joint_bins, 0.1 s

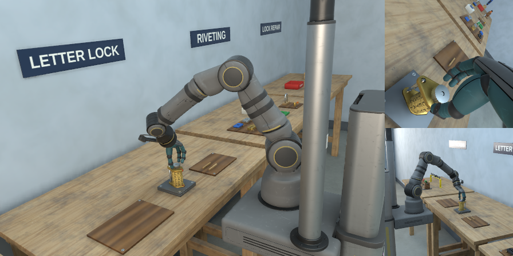R joints -24 23 -9 105 -36 66 122, 461 6 106, 0 -1 -100, 5 -100 1, 42, tips 13 12 104, 20 67 105, 5 67 105. Torso joints 566. Base. Camera -214 835 595, 55 -77 -32, -83 -56 -7

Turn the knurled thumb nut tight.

126 116 128 135 124 126 129 166 128 127 128 128 129 128 128 129 128 128 128 128 128
